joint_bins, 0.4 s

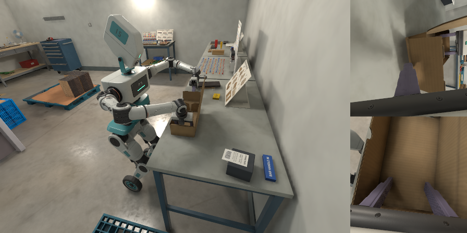R joints 102 36 -107 89 -61 64 -52, 498 -84 18, -5 41 -91, 99 12 0, 84. L joints 100 73 -106 97 -37 63 13, 458 233 71, 9 -78 -62, 7 -61 79, 0. Torso joints 278. Base. Camera 782 -888 699, -33 76 -57, 93 36 -6

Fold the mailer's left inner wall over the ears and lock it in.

128 129 128 129 128 128 128 167 147 119 119 151 117 106 154 0 128 128 128 128
